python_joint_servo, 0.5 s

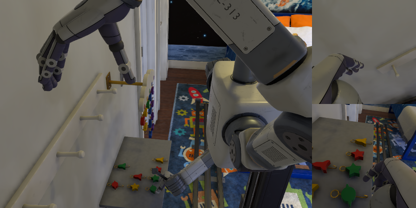R joints -16 3 -34 90 131 95 -20, 302 -189 44, 47 -17 -87, -34 -94 0, 38, tips 15 11 124, 15 83 126, 6 44 74, -10 41 66, -22 39 60. L joints 0 136 43 73 125 -96 15, 413 368 921, 0 0 -100, -100 0 0, 96, tips 15 12 123, 21 -106 124, 4 -106 125, -13 -107 122, -28 -104 102. Torso joints 940. Base. Camera 310 763 1120, 1 -85 -53, -100 -1 0
right.servo_j([-0.287, 0.057, -0.602, 1.570, 2.286, 1.650, -0.348])
right.gripper.move(0.038)
right.move_thumb(0.015, 0.011, 0.124)
right.move_index(0.015, 0.083, 0.126)
right.move_middle(0.006, 0.044, 0.074)
right.move_ring(-0.010, 0.041, 0.066)
right.move_little(-0.022, 0.039, 0.060)
left.servo_j([-0.008, 2.375, 0.745, 1.270, 2.178, -1.669, 0.267])
left.gripper.move(0.096)
left.move_thumb(0.015, 0.012, 0.123)
left.move_index(0.021, -0.106, 0.124)
left.move_middle(0.004, -0.106, 0.125)
left.move_ring(-0.013, -0.107, 0.122)
left.move_little(-0.028, -0.104, 0.102)
torso.move(0.940)
base.move(0.000, 0.000, 0.000)

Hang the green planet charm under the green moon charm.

right.servo_j([-0.214, 0.042, -0.566, 1.436, 2.311, 1.575, -0.326])
right.gripper.move(0.026)
right.move_thumb(0.015, 0.018, 0.124)
right.move_index(0.015, 0.073, 0.126)
right.move_middle(0.006, 0.043, 0.073)
right.move_ring(-0.010, 0.041, 0.065)
right.move_little(-0.021, 0.039, 0.060)
left.servo_j([-0.006, 2.374, 0.745, 1.272, 2.178, -1.670, 0.267])
